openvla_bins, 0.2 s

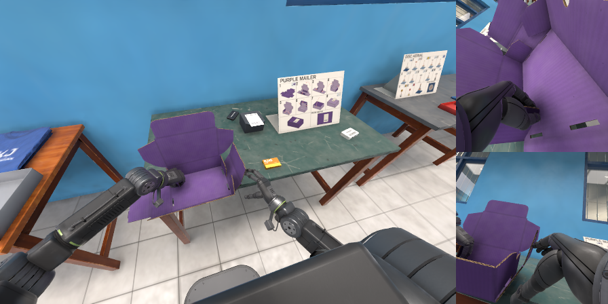R 69 125 585, -72 1 70, -6 -100 -5, 81, tips 12 -10 103, 17 90 104, 3 89 105, -11 89 102, -23 85 88. L -213 141 657, -16 50 85, -78 47 -42, 0, tips 13 -33 104, 16 -44 104, 3 -42 105, -11 -42 101, -23 -43 91. Base. Camera 1373, 0 -68 -74

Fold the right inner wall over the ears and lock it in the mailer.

103 126 122 127 143 133 255 128 130 128 128 124 129 128 126 128 128 126 128 129 127 129 128 128 127 128 128 128 0 128 128 128 128 128 128 128 128 128 128 128 128 128 128 128 128 128 128
